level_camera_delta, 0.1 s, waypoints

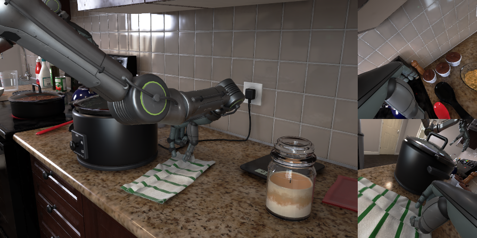R 3 367 928, -18 98 -7, -81 -11 58, 12, tips 18 34 148, 18 77 149, 8 52 88, -12 48 78, -25 47 69. L -431 97 1428, 0 100 0, -74 0 -68, 114, tips 18 13 147, 25 -124 148, 5 -124 149, -15 -125 145, -33 -123 122. Camera 403, 0 26 97, 100 0 0

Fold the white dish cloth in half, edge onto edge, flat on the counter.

R501490497500500500499t500499500i500500500m500501499r500500500l500499502 L500500500500500500500
